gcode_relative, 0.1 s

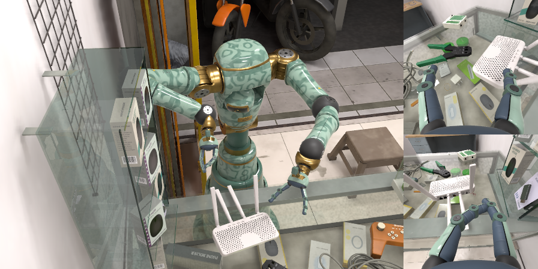R 426 -245 124, 90 -19 -39, -20 -98 3, 0, tips 0 16 89, 0 21 103. L 606 -89 99, 60 -67 -43, -79 -58 -18, 83, tips 0 50 97, 0 -49 97. Camera 1192 -463 959, -72 19 -66, 29 96 -5

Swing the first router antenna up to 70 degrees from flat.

M2
